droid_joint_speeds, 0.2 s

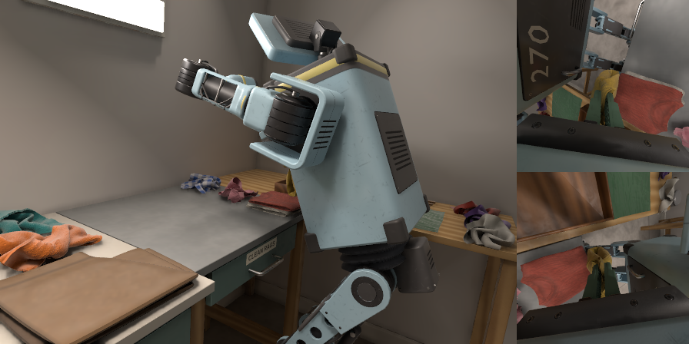R joints 103 51 -71 134 126 -106 -2, 241 -206 1029, -54 -3 -84, -84 -4 54, 8. L joints 129 0 -97 104 136 -74 6, 237 -84 1028, -53 -3 -85, 85 4 -53, 8. Torso joints 434. Base. Camera -325 909 1192, 55 -81 -19, -82 -57 7

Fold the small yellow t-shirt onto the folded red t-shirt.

[0.00, 0.01, 0.00, 0.00, 0.00, 0.00, 0.00, 0.95, 0.00, 0.00, 0.00, 0.00, 0.00, 0.00, 0.00, 0.94, 0.000, 0.000, 0.000, 0.00]
